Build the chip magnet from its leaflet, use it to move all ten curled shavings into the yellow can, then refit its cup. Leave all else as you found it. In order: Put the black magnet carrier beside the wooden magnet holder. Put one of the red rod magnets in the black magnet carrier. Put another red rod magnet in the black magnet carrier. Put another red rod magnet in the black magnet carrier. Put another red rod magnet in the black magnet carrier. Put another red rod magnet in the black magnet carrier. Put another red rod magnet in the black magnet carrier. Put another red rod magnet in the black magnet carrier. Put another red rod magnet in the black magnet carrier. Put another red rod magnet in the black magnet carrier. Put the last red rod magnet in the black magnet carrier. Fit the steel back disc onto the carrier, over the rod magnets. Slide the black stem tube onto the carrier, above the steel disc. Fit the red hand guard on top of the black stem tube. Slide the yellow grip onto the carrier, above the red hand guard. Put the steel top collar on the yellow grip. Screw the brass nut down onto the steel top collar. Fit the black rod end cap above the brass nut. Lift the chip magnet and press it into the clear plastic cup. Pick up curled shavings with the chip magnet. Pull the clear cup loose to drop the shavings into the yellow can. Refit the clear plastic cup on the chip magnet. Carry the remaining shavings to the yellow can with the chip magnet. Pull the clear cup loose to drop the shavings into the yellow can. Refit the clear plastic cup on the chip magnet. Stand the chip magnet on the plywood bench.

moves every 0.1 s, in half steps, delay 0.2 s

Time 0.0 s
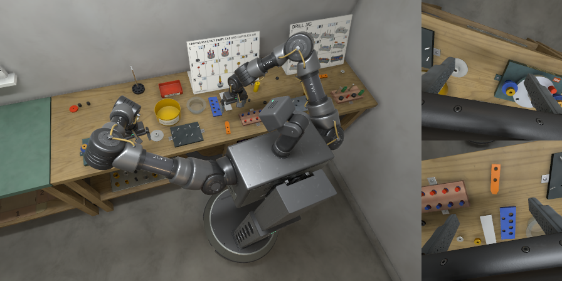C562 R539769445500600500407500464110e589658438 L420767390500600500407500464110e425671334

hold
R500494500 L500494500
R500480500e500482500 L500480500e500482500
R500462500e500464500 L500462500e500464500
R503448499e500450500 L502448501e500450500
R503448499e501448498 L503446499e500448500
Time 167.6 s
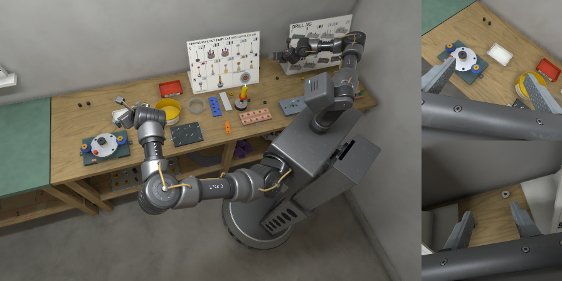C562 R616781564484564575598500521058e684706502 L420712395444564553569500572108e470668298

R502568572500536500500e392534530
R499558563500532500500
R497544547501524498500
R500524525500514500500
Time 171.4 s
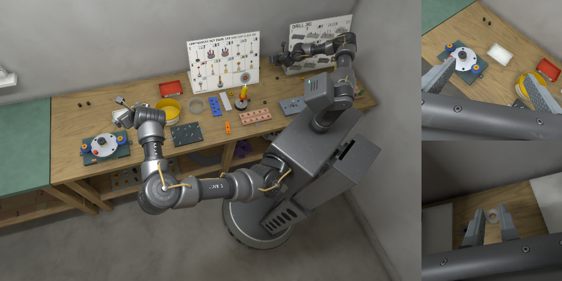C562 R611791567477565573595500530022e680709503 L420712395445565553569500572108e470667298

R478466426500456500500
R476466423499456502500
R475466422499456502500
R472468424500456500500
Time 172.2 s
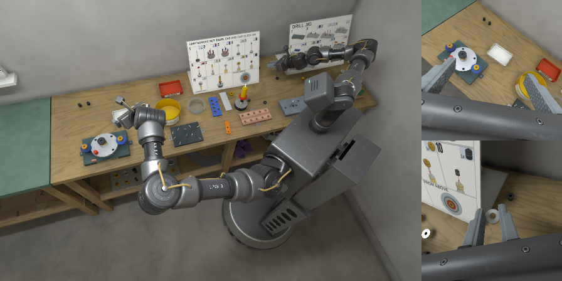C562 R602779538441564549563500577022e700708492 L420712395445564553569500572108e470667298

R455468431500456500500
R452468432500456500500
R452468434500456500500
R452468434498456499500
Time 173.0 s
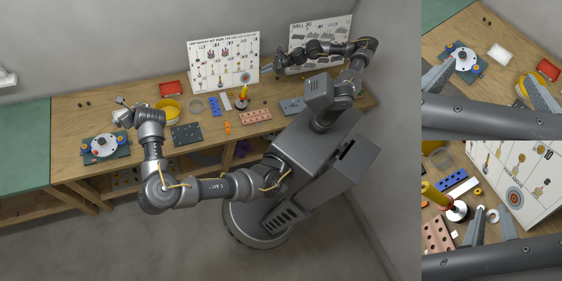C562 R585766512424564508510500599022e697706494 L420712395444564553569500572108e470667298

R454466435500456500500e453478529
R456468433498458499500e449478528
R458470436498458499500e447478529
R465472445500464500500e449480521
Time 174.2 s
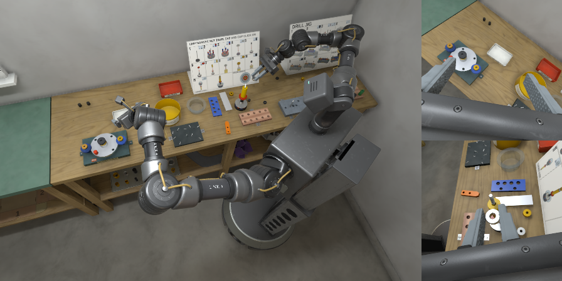C562 R568755487431564466456500590022e678698504 L420712395444564553569500572108e470668298

R444502472
R448504473
R466504483
R485506493
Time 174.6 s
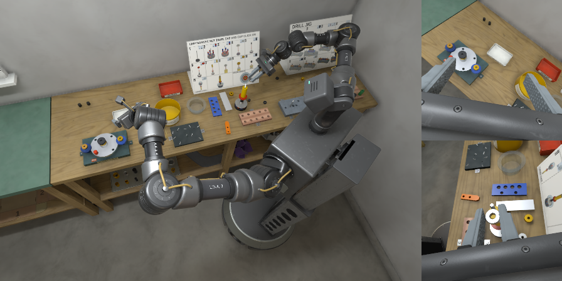C562 R562755484432565466456500590022e672698506 L420712395444564553569500572108e470668298

R500508500
R502508501
R502508501
R500510500
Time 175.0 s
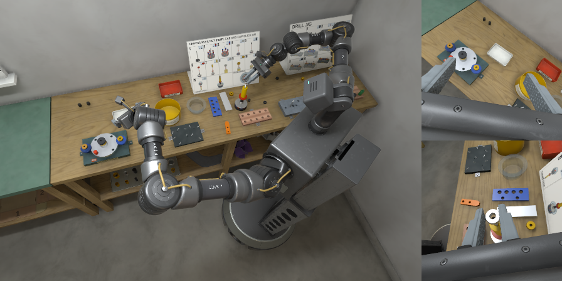C562 R558756482431564466456500590022e667698508 L420712395445564553569500572108e470668298

R501510498
R501510498
hold
hold
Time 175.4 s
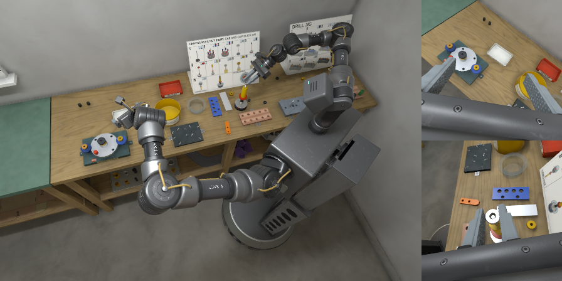C562 R558758482431565466456500590022e667699508 L420712395445565553569500572108e470668298

R500500500
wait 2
R500520500
R500540500
R500542500
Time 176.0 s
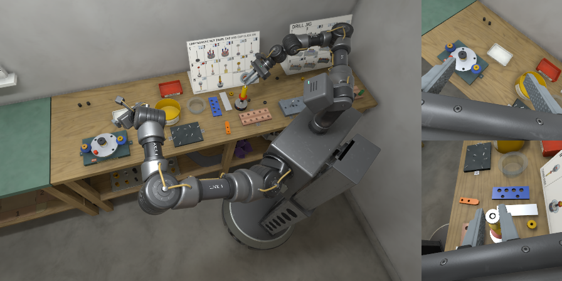C562 R558759482431564466456500590022e667699508 L420712395445564553569500572108e470668298

R499526502
R500514500
R503510499
R503506499
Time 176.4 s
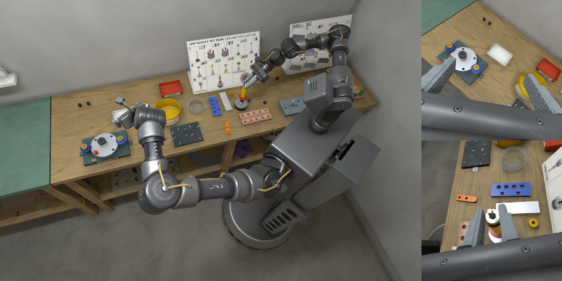C562 R558765482431564466456500590022e666702508 L420712395445565553569500572108e470668298

hold
hold
R500500500
hold
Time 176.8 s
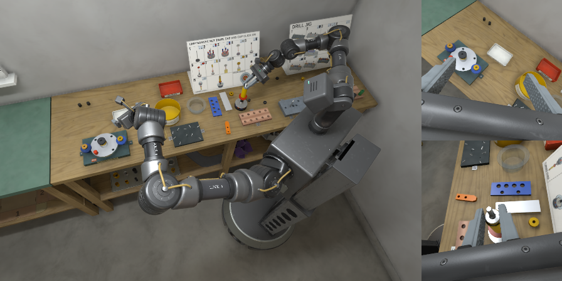C562 R558767482431564466456500590022e666703508 L420712395445564553569500572108e470668298

R500500500500500500514
hold
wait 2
R507496504500500500510
R520490511
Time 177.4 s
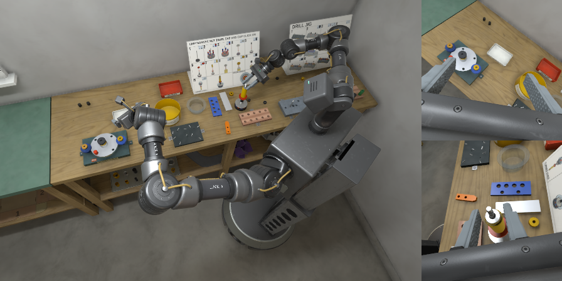C562 R558767482431564466456500590036e666703508 L420712395445564553569500572108e470668298

R538480519e540486488
R555472526
R552482535502500494500
R530508545507500485500
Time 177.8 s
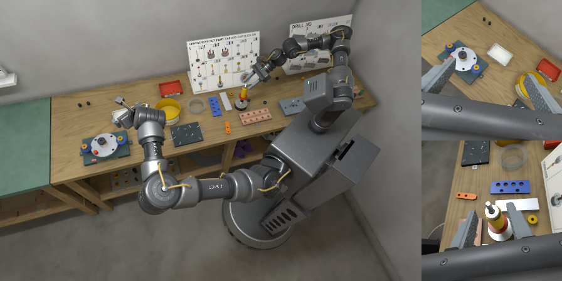C562 R561765484431564466456500590046e670702507 L420712395445565553569500572108e470668298

R497536556512500476506
R472558560515500467500
R460570565518500464509
R458572566519500462500
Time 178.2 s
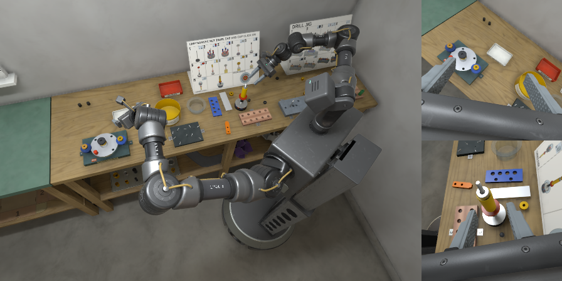C562 R568765492436571469456500590046e672699506 L420712395444564553569500572108e470668298

R460572561520500462503
R459570550521500461500e356486504
R456570532521500461503e353490495
R453570516521500461500e346494482
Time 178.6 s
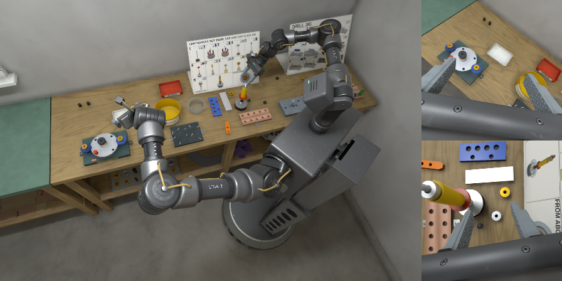C562 R560779504456587477456501590058e649697510 L420712395444564552569500572108e470668298

R451572497520502462500
R448572479520502462500
R451562470517500466503
R460552473516500471500
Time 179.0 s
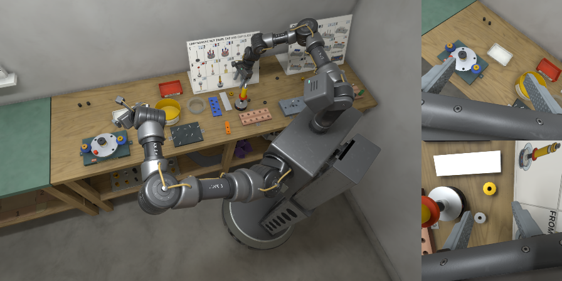C562 R551792508479597489456500590061e621696508 L420713395445565552569500572108e470668298

R474534481511500480500
R489516490
hold
hold
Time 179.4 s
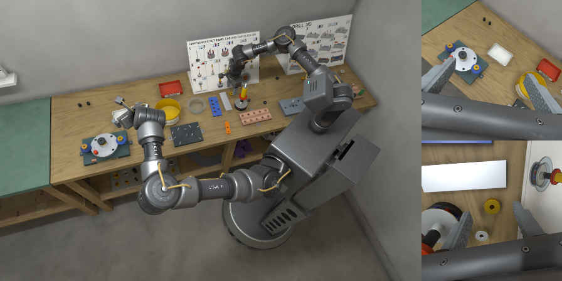C562 R543802504499600499456500590064e597701499 L419712395445565553569500572108e470668298

hold
R505512504500500500486
R510524507500500500482
R513528506
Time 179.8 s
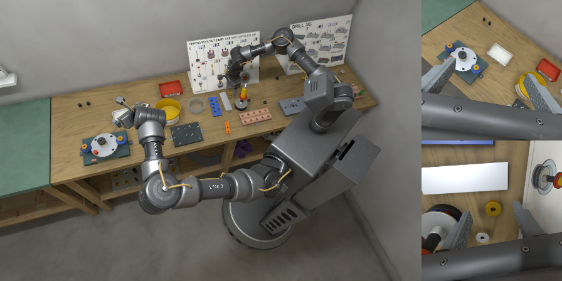C562 R543803503500600500456500590064e596701498 L420712395444564553569500572108e470668299

R507522504500500500493
R502520501
R500520500500500500496
R498518499
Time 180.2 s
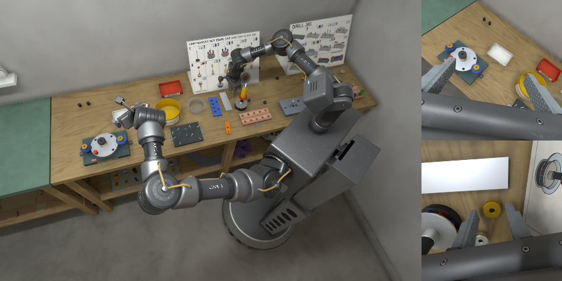C562 R545807504500600500456500590043e597704498 L420712395445565553569500572108e470668298

R500516500
hold
hold
R500500500
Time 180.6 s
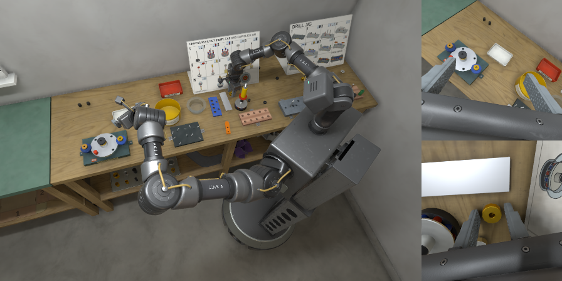C562 R545811504500600500456500590039e596707498 L420712395445565553569500572108e470668298

R500500500500500500461
hold
hold
hold
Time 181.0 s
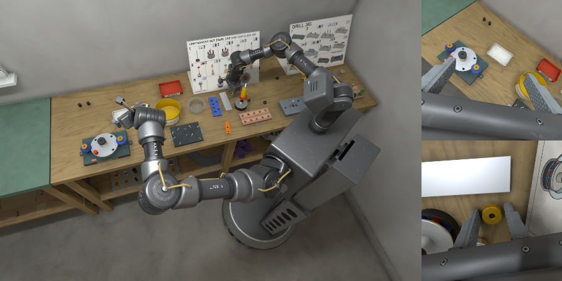C562 R545811504500600500456500590032e596707498 L420712395445564553569500572108e470668298

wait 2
R500474500
R500448500
R498428499
R496426499
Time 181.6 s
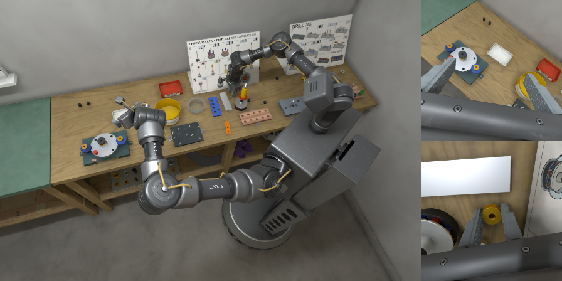C562 R545811504500600500456500590028e596706498 L420712395445565553569500572108e470668298

R476424503500502500500
R454422506500506500500
R434420504500508500500
R427420498500508500500
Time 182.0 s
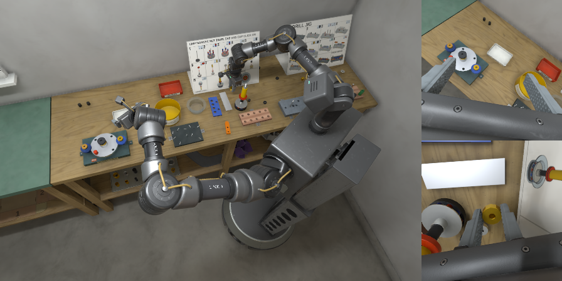C562 R543797504500600500456500590028e597697498 L420712395444564553569500572108e470668298

R434418483500508500500
R446416466500508500500
R465416447500508500500
R478420432500508500500
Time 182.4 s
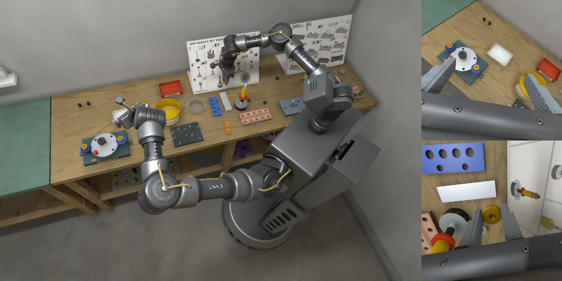C562 R530781504500600500461500592028e588690491 L420712395445565553569500572108e470668298

R488430433500506500500
R492448445500506500500
R495470469
hold
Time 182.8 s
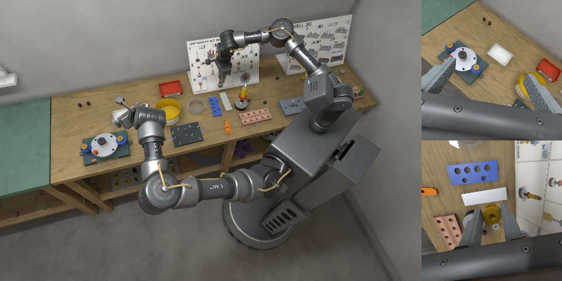C562 R525766493499600500466500594028e585680486 L420712395445564553569500572108e470668299

hold
hold
hold
B500500496
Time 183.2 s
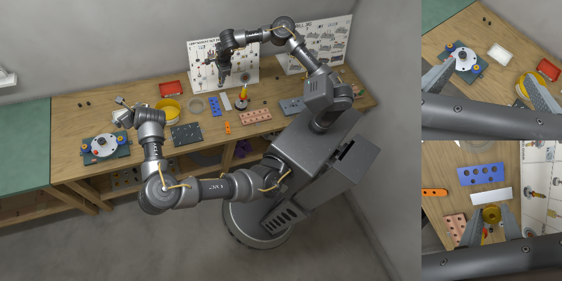C562 R524762489499600500467500595028e584678485 L420712395445565553569500572108e470668298

B500500484
B500500466
R505500504 L502500507 B500500449
R506502506 L505498510 B500500436
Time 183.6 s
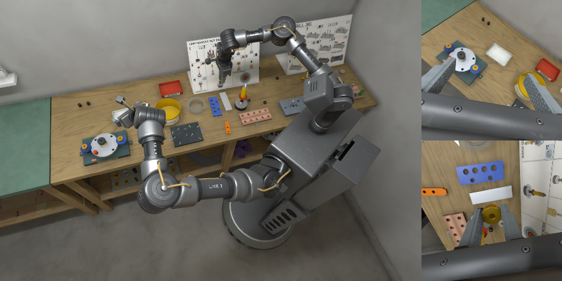C562 R526762490500600500469500595028e586678485 L420712398445564554570500571108e469668301

B500500431
R504500501 B500500430
L501500498 B500500437
B500500448
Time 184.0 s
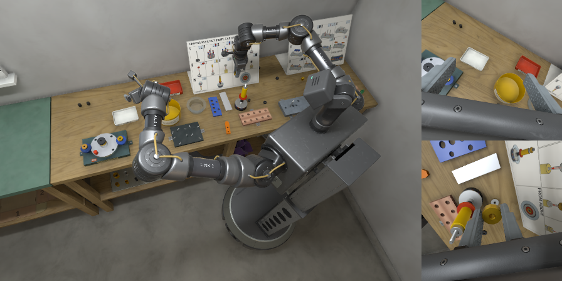C562 R550763503499600500485500599028e609678488 L430712430455565562581500558108e461668326

B500500461
R496498499 L497500495 B500500479
hold
R495498496 L496500492
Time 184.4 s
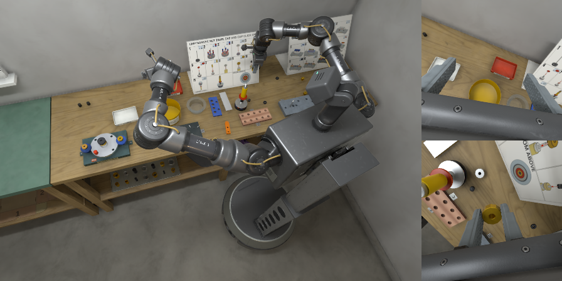C562 R575763510499600500501500600028e630678487 L444712458465565568589500545108e459668350

L496500494
hold
hold
hold
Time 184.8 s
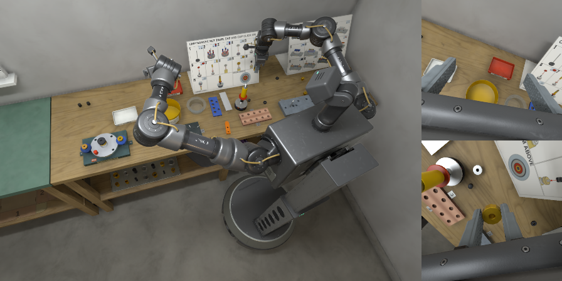C562 R575762510500600500502500600028e631678486 L445713459466565569590500544108e458668351

R500500500
hold
hold
hold
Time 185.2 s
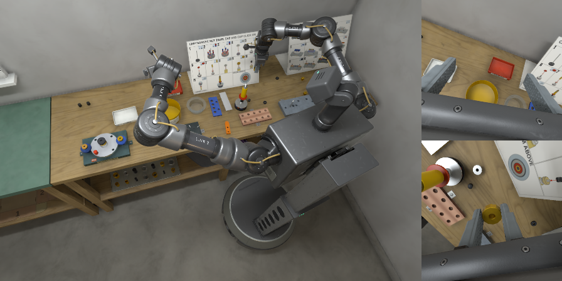C562 R575763511499600500502500600028e631678486 L445712459466564568590500544108e458668351

R501498498 L504502501500502500500
R495494482500498500500e499488496 L517512506500508500500
R488490460500494500500e499476491 L533528509500516500500
R481484435500490500500e495470488 L552544515502528501500
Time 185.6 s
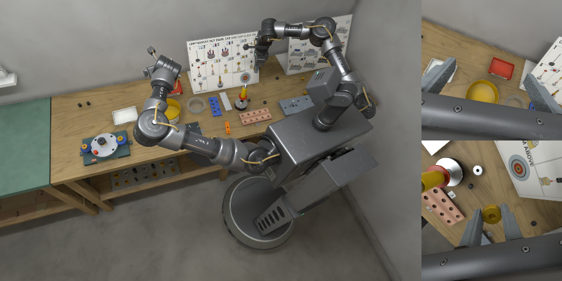C562 R575763510499600500502500600028e630678486 L445712459466564569590500544108e458668351

R476480419500488500500 L566558517503536499500
R474476410500488500500 L575564520503542499500
R472478411498488499500e481472481 L579566521503542499500
R478482426498490499500e479474481 L579564521502542501500
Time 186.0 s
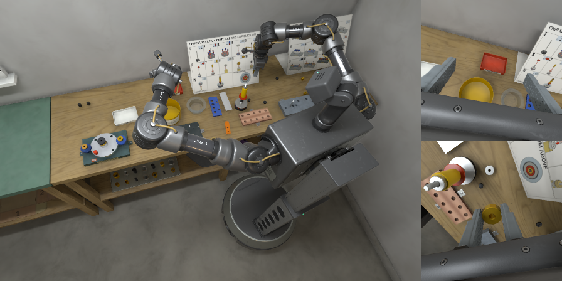C562 R572760500499600500497500600028e630673485 L453720462477564573596500529108e456673350

R483486442498492499500 L579566521502542501500
R492492466 L579566521503542499500
L577564521503542499500
L580566519503542499500e497530530
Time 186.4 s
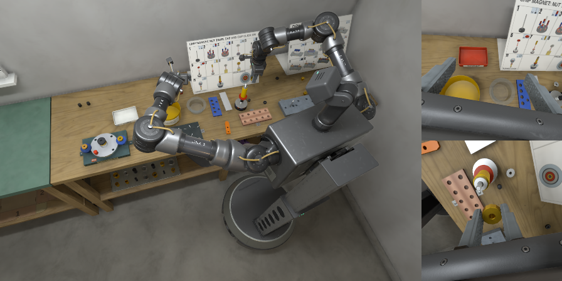C562 R568757485500600500490500599028e627669481 L468733466498563577600500502108e454680352

R499500502 L578566519503542499500e499530537
L577566516503540499500e501530542
L577564516503540499497e503534549
L577564516503540499500e506532552
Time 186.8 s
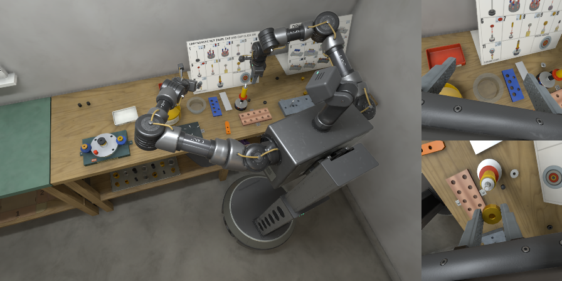C562 R567756484500600500489500599028e627668481 L483745470520562576597500475108e453686358

L577564516503542499500e509534557
R502500501 L577566516503542499500e513534563
L577564514503540499500
L575566514503540499500
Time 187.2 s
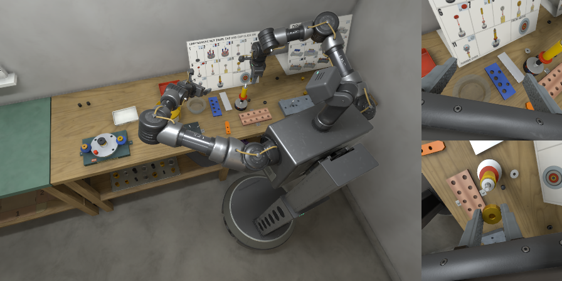C562 R567756484500600500489500599028e626669481 L498758473540561569587500450105e454692368

L575566514501540498500
L575564514501542498500
L575564514501542498497
L576566512503542499500
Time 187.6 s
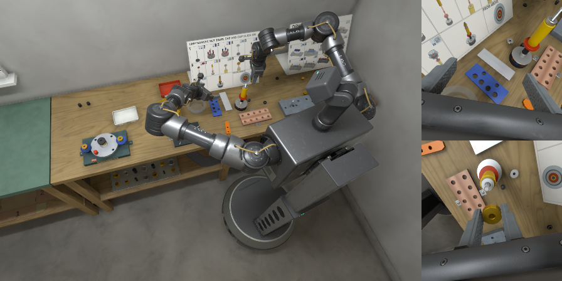C562 R567756484500600500489500599028e627668481 L512770476557560556570500429105e458699381

L572566513501540498500
L574566511501540498500
L572564513501540498500
L572564511503540499500
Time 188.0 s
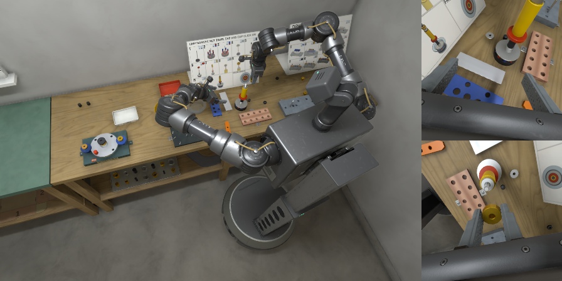C562 R567756484500600500489500599028e627668481 L527783478571559538548500412102e466708396

L570562512503538499500
L560554509501532498500
L546542506500526500500
L526524504
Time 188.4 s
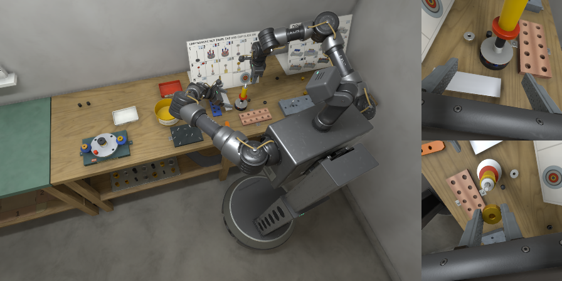C562 R567756484500600500489500599028e627668481 L540795481580557518523500403102e479717411

hold
L501500498500500500500
hold
hold
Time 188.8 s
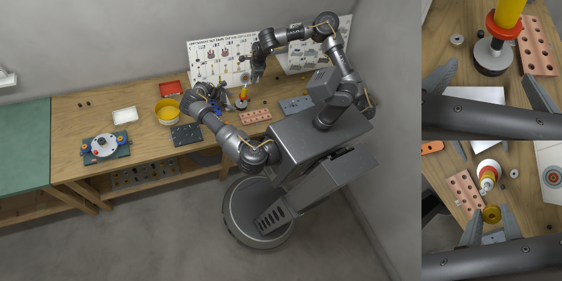C562 R567756484500600500489500599028e627668481 L547801482581557509511500401102e487722417

L518508504500500500497
L536516505
L549522503
L547520505500500500496
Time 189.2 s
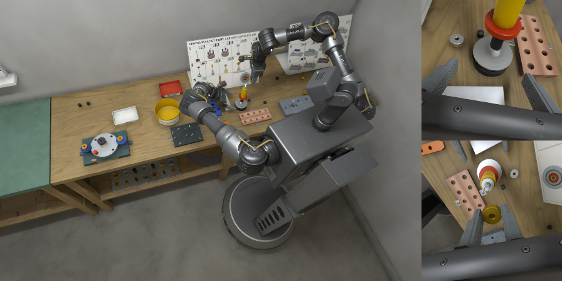C562 R567756484500600500489500599028e627668481 L547801482582557509511500401102e487722417

L541520503
L531518502
L523516501
L516516501502498501497
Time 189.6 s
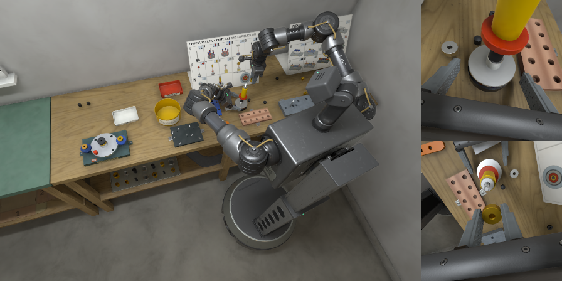C562 R567756484500600500489500599028e627668481 L556805482582557508510500401095e492725420

L512514502
L513512500500500500500
L508508501
hold
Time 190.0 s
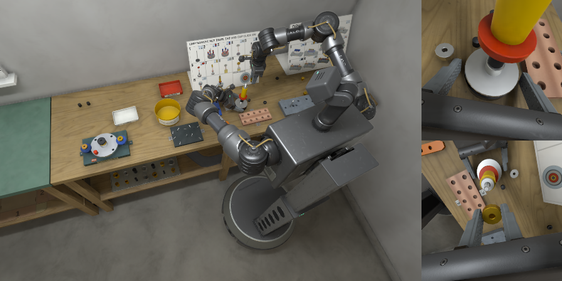C562 R567756484500600500489500599028e627668481 L560808483582557509511500401092e494728421

hold
L500500500500500500460
L500500500500500500460
L500500500500500500460
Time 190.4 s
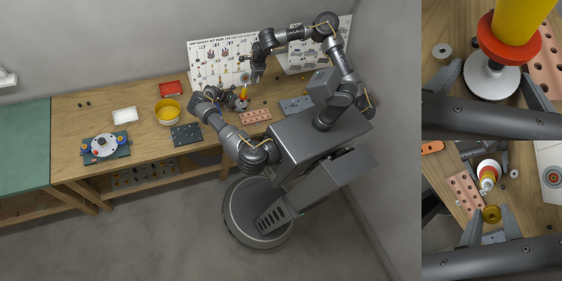C562 R567756484500600500489500599028e627668481 L561810483582557509511500401092e495729421

L500498500500500500460
L500498500500500500490
L500498500500500500490
L500498500500500500490
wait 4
R480500496
R460502493
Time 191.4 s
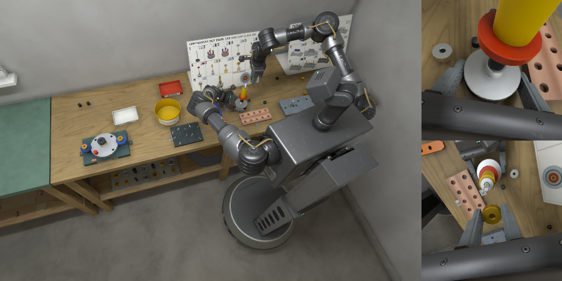C562 R567756484500600500489500599028e627668481 L561810483582557509511500401079e495729421

R454504492
R463504492
R480504496
R492506498
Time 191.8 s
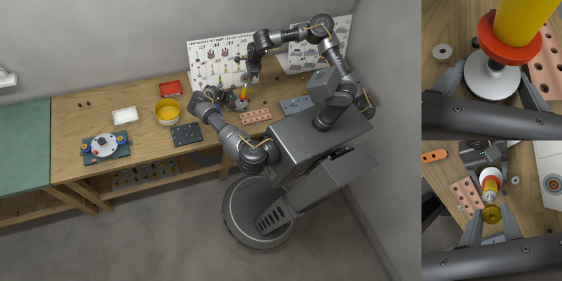C562 R561757483500600500489500599028e621669479 L561810483582557509511500401079e496729421

R500508500
R500508500
R500508500
R501506498
